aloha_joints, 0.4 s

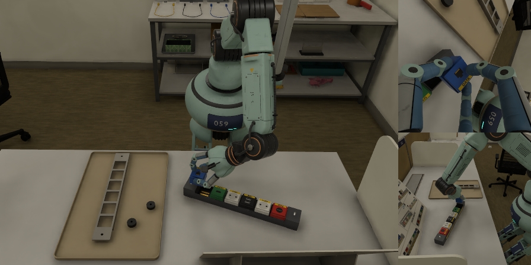R joints -5 39 99 -43 68 -157, 412 -118 112, -31 -65 -69, -90 -4 44, 33, tips 0 -30 147, 10 5 141, -26 19 146. Torso joints 244. Base. Camera 1164 -129 855, -79 2 -62, 1 100 2
[-0.087, 0.685, 1.727, -0.753, 1.180, -2.742, 0.23, 0.000, -0.030, 0.147, 0.010, 0.005, 0.141, -0.026, 0.019, 0.146, 0.244, 0.000, 0.000, 0.000]

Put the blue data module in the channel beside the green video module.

[-0.122, 0.738, 1.670, -0.711, 1.214, -2.719, 0.13, 0.000, -0.017, 0.142, 0.010, 0.006, 0.140, -0.015, 0.001, 0.140, 0.244, 0.000, 0.000, 0.000]
